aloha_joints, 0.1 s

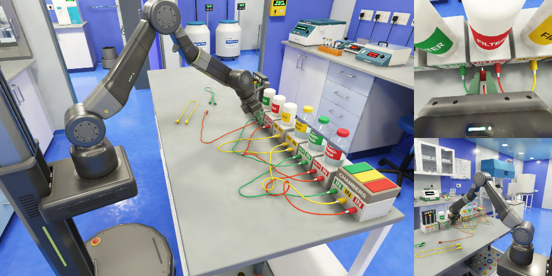R joints -2 51 73 -13 28 23, 747 -61 44, 46 -9 -88, -19 -98 0, 13. Torso joints 469. Base. Camera 125 -812 547, 37 77 -53, 90 -44 -2
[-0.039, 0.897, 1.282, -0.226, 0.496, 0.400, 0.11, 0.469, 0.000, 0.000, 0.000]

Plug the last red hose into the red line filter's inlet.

[-0.038, 0.911, 1.270, -0.226, 0.493, 0.400, 0.00, 0.469, 0.000, 0.000, 0.000]
